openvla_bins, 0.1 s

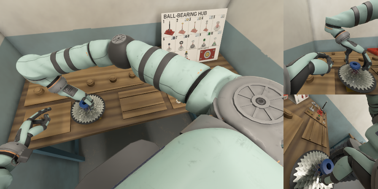R -246 36 528, -5 54 84, 94 31 -14, 54, tips 13 6 105, 18 73 105, 3 73 105. L -317 101 442, 43 -6 90, 60 77 -23, 0, tips 27 -66 80, 24 -92 102, 4 -34 54. Base. Camera 579, 5 -54 -84

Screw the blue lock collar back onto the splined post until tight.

128 128 128 127 132 133 151 128 133 128 128 123 128 128 123 129 128 128 128 128 128 128 0 128 128 128 128 128 128 128 128 128 128 128 128
